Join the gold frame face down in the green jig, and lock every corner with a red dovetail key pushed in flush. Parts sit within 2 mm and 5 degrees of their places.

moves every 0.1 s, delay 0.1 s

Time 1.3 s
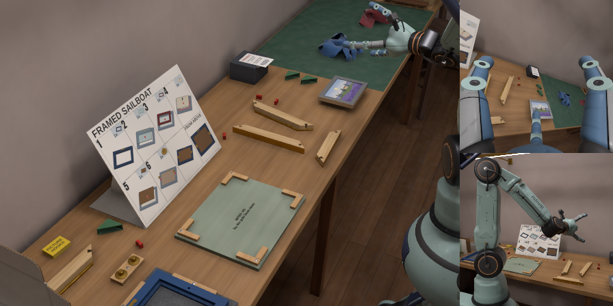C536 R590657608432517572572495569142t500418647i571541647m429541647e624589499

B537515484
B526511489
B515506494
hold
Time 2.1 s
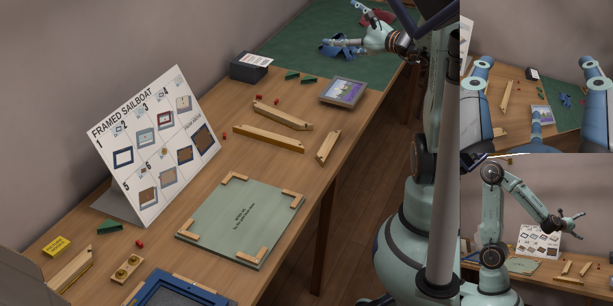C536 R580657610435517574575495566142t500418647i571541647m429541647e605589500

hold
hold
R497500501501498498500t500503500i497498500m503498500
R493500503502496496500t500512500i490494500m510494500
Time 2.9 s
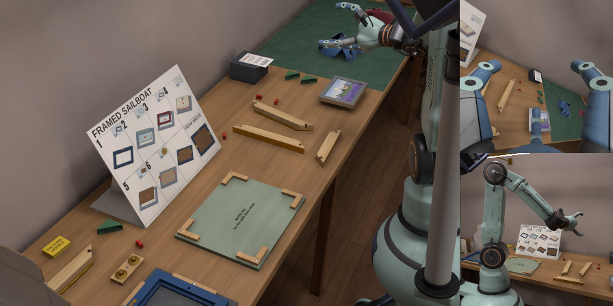C536 R572658613429525566563482575120t500431646i559534647m441534647e605589503

R476503508504484478500t500505500i489494500m511494500
R476504507504483477500t500506500i489494500m511494500
R477506507505483476500t500507500i490494500m510494500
R478508506506483475500t500508500i496497500m504497500
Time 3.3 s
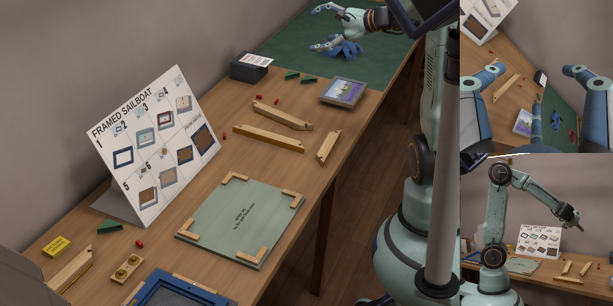C536 R562660616426546549532460586096t500439646i546527646m454527646e605590508

R478509505507482474500t500509500i496497500m504497500
R478511505508481473500t500509500i497498500m503498500
R480514505509481473500t500509500
R481517505511480473500t500501500i493496499m507496499
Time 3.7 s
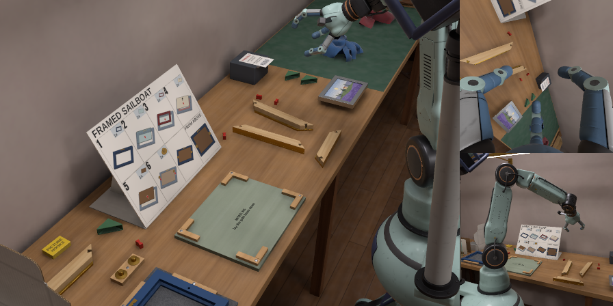C536 R553665618437568537490446583081t500450646i541524647m459524647e604591514

R482519505512479473500t500503500i499500500m501500500
R483521505513479473500t500503500i496498500m504498500
R485523505514478474500t500503500i502501500m498501500
R487526505515477475500t500501500i502501500m498501500
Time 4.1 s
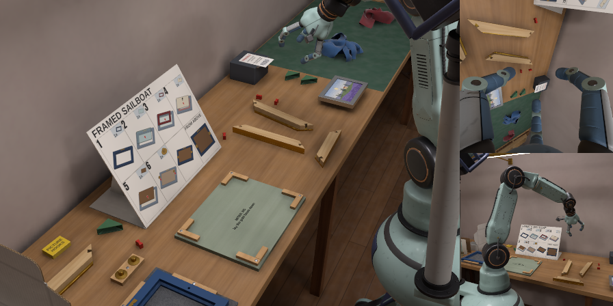C536 R546674620457584534443446562073t500454646i538522646m462522646e600593520

R490530507516477477500
R491533509516475478500
R492535511515474481500
R495537514513473483500
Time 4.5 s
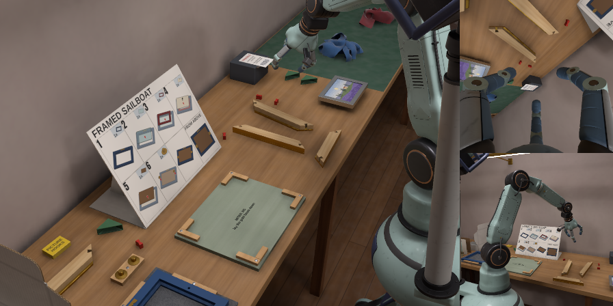C536 R542688624472587541411461523076t500454646i540523646m460523646e594596526

R497539516509472485500
R499541519505472487500
R500539522499473490500
R500538523493472490500
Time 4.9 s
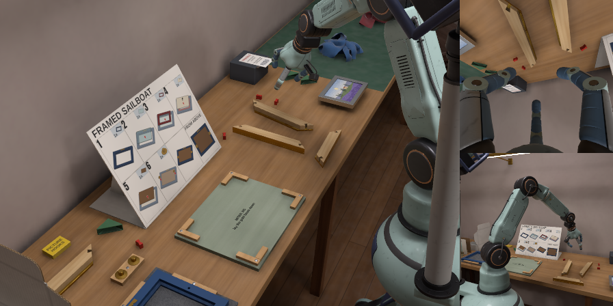C536 R540707633473589537405482475076t500454646i540523646m460523646e587606542

R500536523489473490500
R499535522487475489500
R498534521487478487500
R498532519489480486500
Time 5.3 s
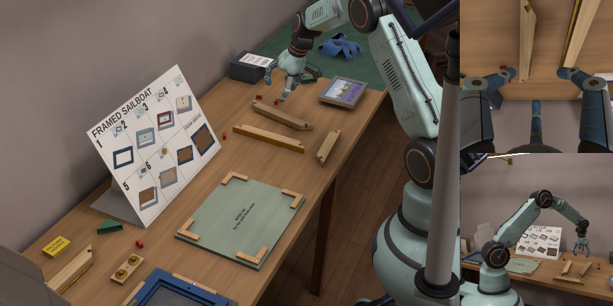C536 R540720641478597513416488446076t500454646i540523646m460523646e584619558

R498532517493482486500
R497530516496484488500
R498526512499488491500
R498520507501492494500
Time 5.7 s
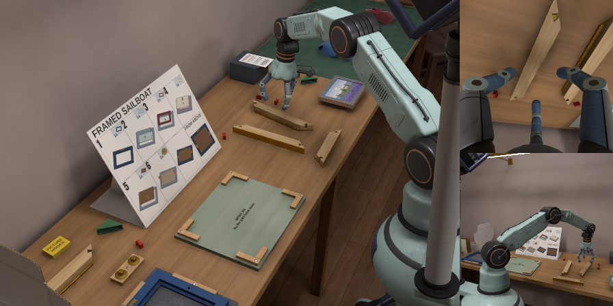C536 R540734647496600499432496427076t500454646i540523646m460523646e577642572

R499509503501496497500
hold
R500500501501500500500
hold
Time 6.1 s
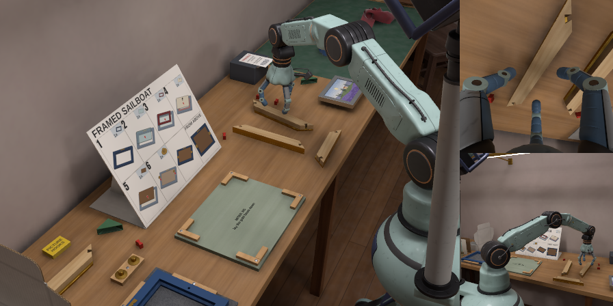C536 R540738649500600500436500424076t500454646i540523646m460523646e575649574

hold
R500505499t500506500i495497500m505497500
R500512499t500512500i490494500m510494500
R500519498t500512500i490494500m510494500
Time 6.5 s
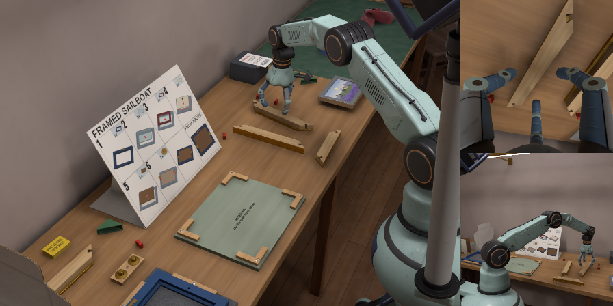C536 R540740649500600500435500424067t500459647i536521646m464521646e575649574

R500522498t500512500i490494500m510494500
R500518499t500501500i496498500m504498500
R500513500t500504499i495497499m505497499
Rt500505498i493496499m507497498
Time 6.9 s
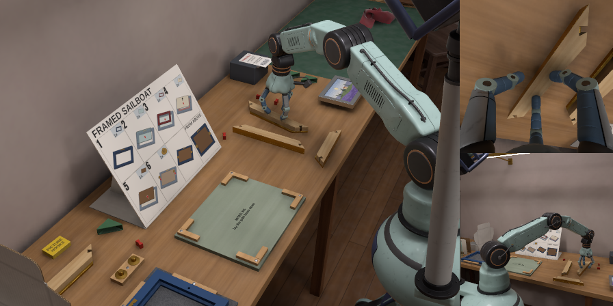C536 R540745648499600500436500424049t500468647i529516645m471516646e574651575

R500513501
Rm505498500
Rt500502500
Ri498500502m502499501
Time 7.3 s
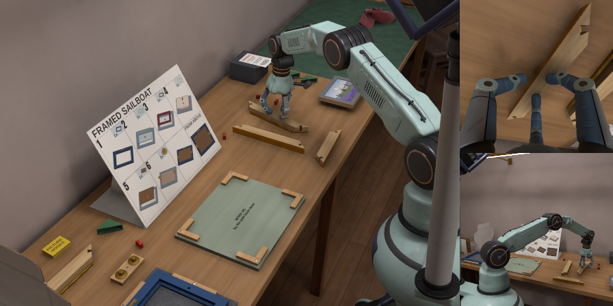C536 R540746648499600500436499424036t500473645i522512643m477513643e574652575

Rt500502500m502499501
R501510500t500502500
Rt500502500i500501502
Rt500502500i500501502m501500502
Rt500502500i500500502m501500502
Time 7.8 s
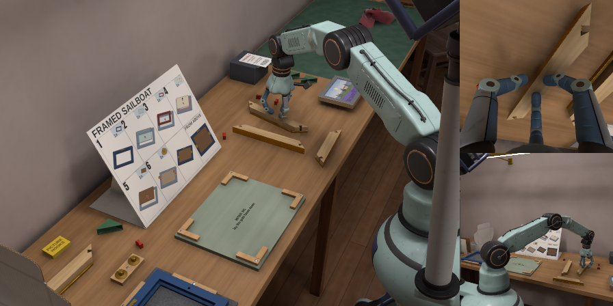C536 R540746648499600500436500424028t500476645i518510642m481511642e575652575

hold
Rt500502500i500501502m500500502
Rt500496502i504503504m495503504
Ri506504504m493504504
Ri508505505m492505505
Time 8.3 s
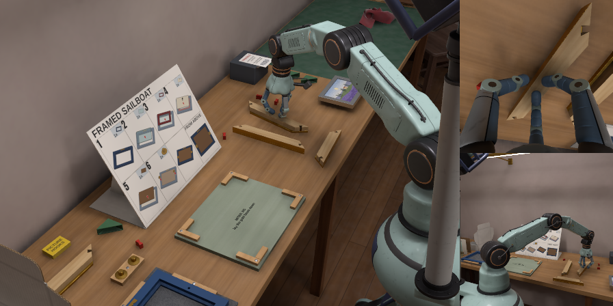C536 R540746648499600500436500424025t500476646i516509642m484509642e574652575

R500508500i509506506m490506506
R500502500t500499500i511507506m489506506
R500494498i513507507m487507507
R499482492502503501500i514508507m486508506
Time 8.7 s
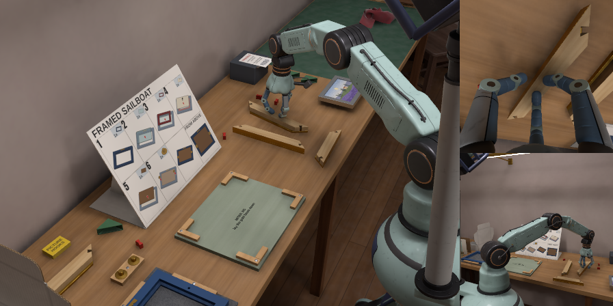C536 R540745648500600500435500424032t500473647i520512645m480512645e575651575

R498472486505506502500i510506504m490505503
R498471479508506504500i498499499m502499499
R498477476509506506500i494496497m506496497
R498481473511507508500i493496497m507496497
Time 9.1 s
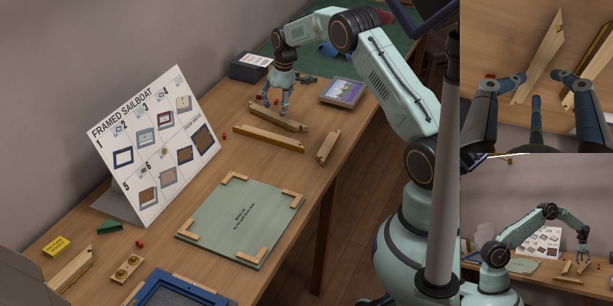C536 R539734640494599511429504430044t500473647i527516649m472516648e576631564

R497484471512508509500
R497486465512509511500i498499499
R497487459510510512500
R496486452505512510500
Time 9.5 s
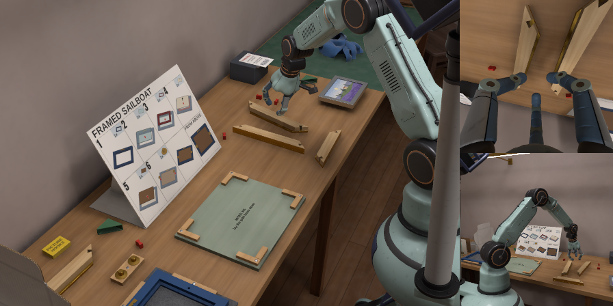C536 R537728628483594528421504439039t500473647i524514647m476514647e579616552

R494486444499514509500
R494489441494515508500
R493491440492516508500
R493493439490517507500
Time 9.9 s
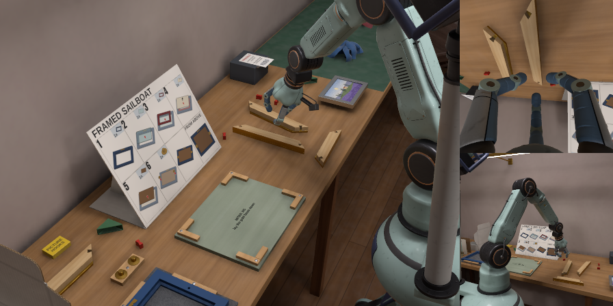C536 R534721601476592531409489461038t500473647i523514647m476514647e584602532

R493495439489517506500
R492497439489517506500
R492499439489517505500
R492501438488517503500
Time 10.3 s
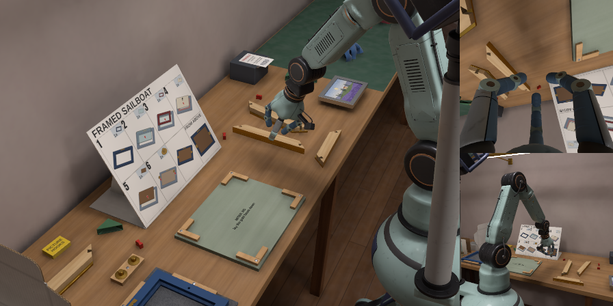C536 R532720578474593525404478484038t500473647i523514647m476514647e587597522

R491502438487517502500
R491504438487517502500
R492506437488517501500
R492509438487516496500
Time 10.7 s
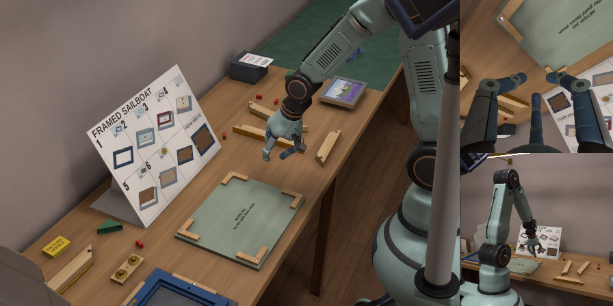C536 R528721551476596516404474514038t500473647i523514647m476514647e590594513

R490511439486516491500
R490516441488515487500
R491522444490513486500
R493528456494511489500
